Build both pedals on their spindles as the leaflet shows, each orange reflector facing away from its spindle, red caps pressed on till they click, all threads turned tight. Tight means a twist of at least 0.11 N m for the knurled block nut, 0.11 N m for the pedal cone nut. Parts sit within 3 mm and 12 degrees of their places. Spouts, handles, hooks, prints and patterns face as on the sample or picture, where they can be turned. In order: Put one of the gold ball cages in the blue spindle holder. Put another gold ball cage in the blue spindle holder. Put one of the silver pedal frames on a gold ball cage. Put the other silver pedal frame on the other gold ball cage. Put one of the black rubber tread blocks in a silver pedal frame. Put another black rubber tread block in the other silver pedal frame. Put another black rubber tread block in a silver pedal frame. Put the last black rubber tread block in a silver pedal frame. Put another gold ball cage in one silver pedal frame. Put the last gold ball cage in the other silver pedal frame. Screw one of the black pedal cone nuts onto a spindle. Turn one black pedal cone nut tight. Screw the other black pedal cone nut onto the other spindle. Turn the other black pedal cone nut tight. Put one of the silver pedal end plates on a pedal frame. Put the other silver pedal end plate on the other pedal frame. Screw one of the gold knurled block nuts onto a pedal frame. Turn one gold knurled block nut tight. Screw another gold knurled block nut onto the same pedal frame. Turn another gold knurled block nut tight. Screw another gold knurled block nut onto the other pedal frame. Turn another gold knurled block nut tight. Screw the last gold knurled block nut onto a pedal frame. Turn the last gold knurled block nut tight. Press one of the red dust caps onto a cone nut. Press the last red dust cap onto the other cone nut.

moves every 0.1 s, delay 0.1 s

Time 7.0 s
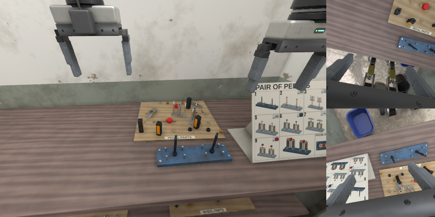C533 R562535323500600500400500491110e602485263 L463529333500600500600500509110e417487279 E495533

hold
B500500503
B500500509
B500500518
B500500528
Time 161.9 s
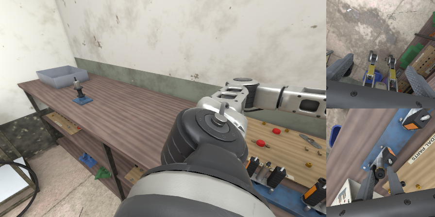C531 R609585291500600500475500597027e558541341 L393527229500600500527500596110e428484167 E426532

R503476503500489500500
R505481505500480500500
R507493507500473500500
R507500509500469500500
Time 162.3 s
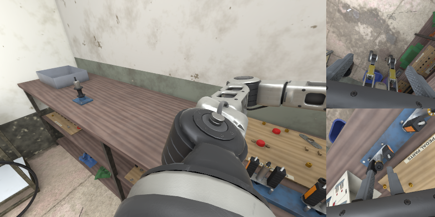C531 R610578292500600500458500591027e559539340 L393527229500600500527500596110e428484167 E426532

R507502510500468500500
R506504510500469500500e498504501
R505505510500469500500
R505506510500468500500
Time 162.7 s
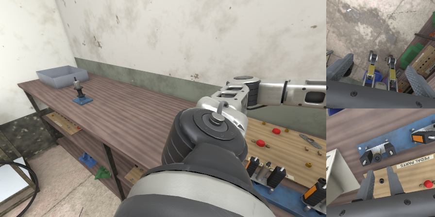C531 R613578296500600500421500561027e559540340 L394527229500600500527500596110e428484167 E426532

R506506510500468500500
R505506510500469500500
R505507510500469500500
R505507510500469499500
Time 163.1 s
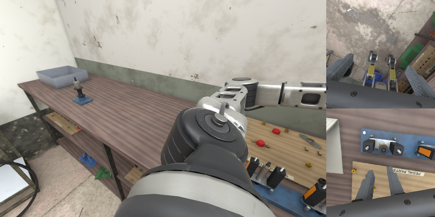C531 R616582301500600500401500511027e558541341 L394527229500600500527500596110e428484167 E426532

R505507510500469499500
R505507510500468500500
R506508510500468500503
R506507510500469500500
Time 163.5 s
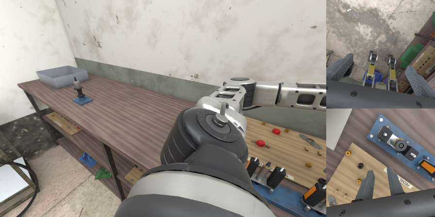C531 R618585306500600500407500463027e557541342 L394527229500600500527500596110e428484167 E426532

R506507509500469500500
R507507509500469500500
R508507508500469500500
R509507507500468500500
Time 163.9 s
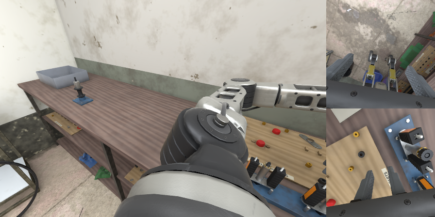C531 R621588309500600500430500429030e557541341 L393527229500600500527500596110e428484167 E426532

R509508506500468500500
R510508505501469500500
R510508505501469499500
R511508503500469499500
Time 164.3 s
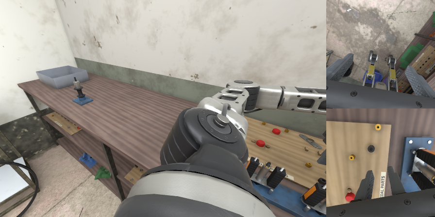C531 R626592312500600501477500403030e560543339 L393527229500600500527500596110e428484167 E426532

R511509502500469500500e506508493
R511509501500468500500
R511510500500468500500
R511511499500469499500
